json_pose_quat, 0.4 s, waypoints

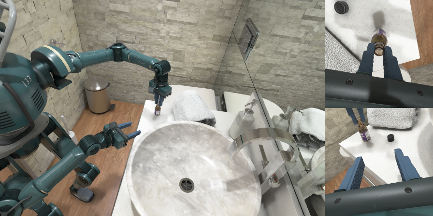R 418 255 944, 29 92 -26, 95 -30 -1, 55. L 427 469 947, 1 -1 -100, -97 22 -1, 17. Camera 749 -205 1608, -29 67 -68, 87 48 9
{"right": {"position": [0.418, 0.255, 0.944], "rotation": [0.363, -0.642, -0.468, -0.487], "gripper": 0.055}, "left": {"position": [0.427, 0.469, 0.947], "rotation": [0.003, -0.623, 0.782, -0.005], "gripper": 0.017}}

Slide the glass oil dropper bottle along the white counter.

{"left": {"position": [0.426, 0.471, 0.943], "rotation": [0.003, -0.623, 0.783, -0.005], "gripper": 0.000}}
